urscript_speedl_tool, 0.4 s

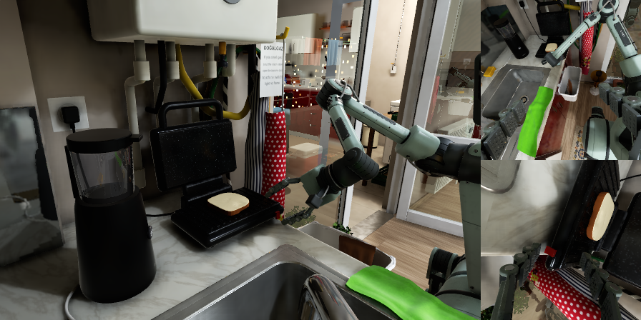R 107 365 718, -62 64 45, -52 -77 37, 70. L 551 11 513, -71 62 34, 44 1 90, 116. Camera 418, 0 31 95, 100 -1 0

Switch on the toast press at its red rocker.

speedl(in_tool([-0.003, 0.017, 0.020, 0.00, 0.00, 0.00]), a=5) # right
rq_move(102) # right
speedl(in_tool([0.000, 0.000, 0.000, 0.00, 0.00, 0.00]), a=5) # left
rq_move(0) # left
